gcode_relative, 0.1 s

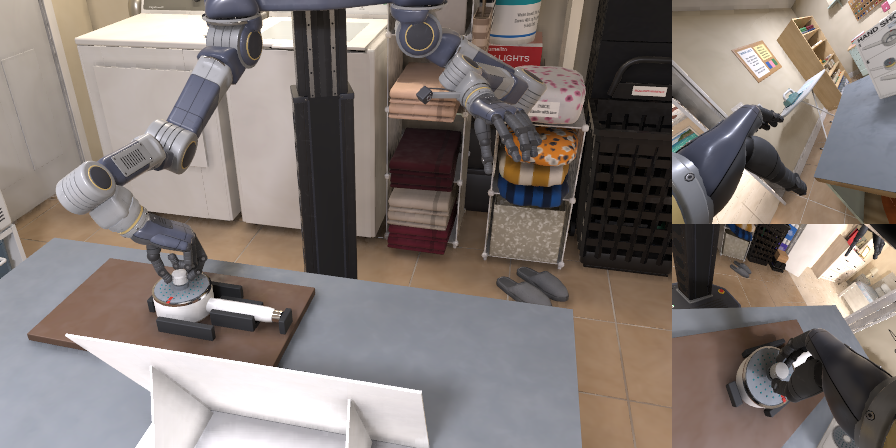R 538 -342 104, 0 0 -100, -25 97 0, 24, tips 15 27 124, 24 65 126, 6 66 126, -10 41 66, -21 39 59. L 499 270 250, 57 10 -82, -81 -14 -57, 96, tips 15 12 123, 21 -106 124, 4 -106 125, -13 -107 122, -28 -104 102. Base. Camera 1489 -160 726, -86 10 -50, 13 99 -4

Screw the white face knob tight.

T1 G91 G1 X0.0 Y-0.8 Z0.4 A0.0 B0.1 C-0.5 S8.4
T1 M100 (thumb) 0.0 4.1 -0.9
T1 M100 (index) -0.9 2.3 -0.9
T2 G91 G1 X-0.1 Y0.3 Z0.0
